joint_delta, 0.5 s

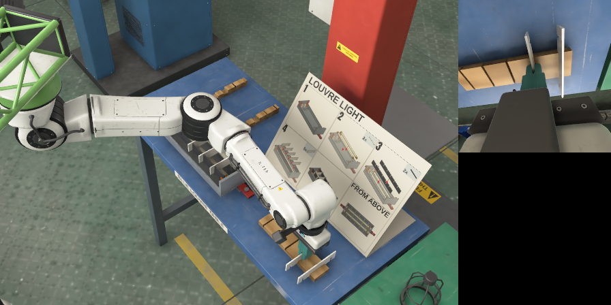R joints 54 85 96 71 93 83 85, 408 -646 852, 0 0 -100, -52 -86 0, 2. Torso joints 359. Base. Camera -341 -747 2061, 61 25 -75, 37 -93 -1

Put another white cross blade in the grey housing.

R426548456615471558464498 T501 B500500500
